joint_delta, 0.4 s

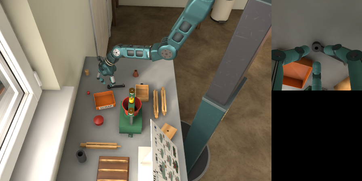R joints -20 11 65 25 -42 141, 457 167 52, 0 0 -100, -70 -71 0, 34, tips 0 -25 152, 22 13 152, -22 13 152. Torso joints 831. Base. Camera -189 758 1042, 38 -50 -78, -78 -63 3

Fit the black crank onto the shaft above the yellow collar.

R496528383540586448501t500500500i500500500m500500500 B500500500
